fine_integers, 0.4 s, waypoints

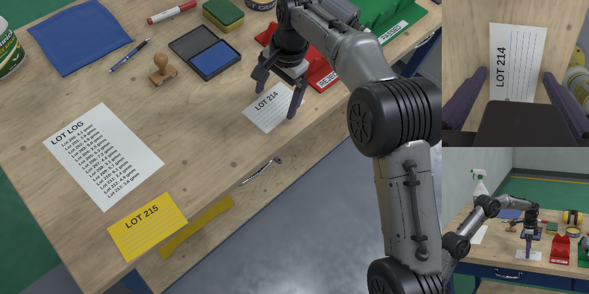R 481 -265 28, 0 0 -100, -100 -5 0, 80. Camera 189 163 696, 36 -34 -87, -65 -76 3
48068,-26542,2779,22728,-21658,-28,8000

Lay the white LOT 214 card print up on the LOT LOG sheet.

48220,-26664,910,22831,-21551,-21,8000
